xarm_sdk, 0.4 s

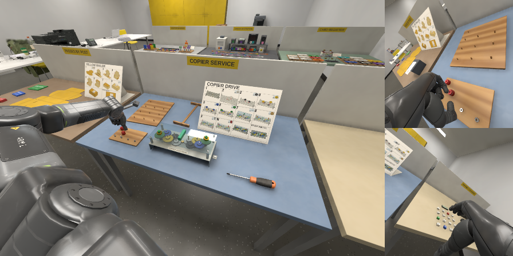R 405 -411 223, 42 2 -91, 91 5 42, 96, tips 15 -12 123, 21 106 124, 4 106 125, -13 107 122, -28 104 102. L 341 746 89, 0 0 -100, -37 -93 0, 11, tips 17 -28 107, 18 -65 107, 6 -44 74, -10 -40 66, -21 -39 60. Base. Head 37 38. Camera 77 53 597, 61 47 -64, 60 -80 -2
right.set_servo_cartesian([404.6, -410.8, 223.1, 155.0, 0.0, 92.9])
right.set_gripper_position(850)
right.move_thumb(15.0, -12.1, 123.1)
right.move_index(21.1, 105.7, 124.2)
right.move_middle(4.0, 106.3, 125.3)
right.move_ring(-12.5, 106.7, 121.6)
right.move_little(-28.2, 104.4, 102.2)
left.set_servo_cartesian([341.3, 746.5, 88.9, 179.7, 0.1, -21.6])
left.set_gripper_position(97)
left.move_thumb(17.3, -28.4, 106.5)
left.move_index(17.5, -65.0, 107.4)
left.move_middle(6.5, -43.6, 74.0)
left.move_ring(-9.7, -40.3, 65.8)
left.move_little(-21.4, -39.3, 59.8)
base.move(0.0, 0.0, 0.0)
head.move(37.0, 37.9)

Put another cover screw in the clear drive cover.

right.move_thumb(14.9, -12.0, 123.1)
right.move_ring(-12.6, 106.7, 121.6)
left.set_servo_cartesian([308.9, 786.1, 64.9, 180.0, 0.3, -13.9])
left.set_gripper_position(96)
left.move_thumb(17.3, -28.6, 106.5)
left.move_index(17.4, -64.6, 107.2)
left.move_middle(6.5, -43.8, 73.7)
left.move_ring(-9.8, -40.3, 65.6)
left.move_little(-21.3, -39.4, 60.0)
base.move(0.1, 0.0, 0.0)
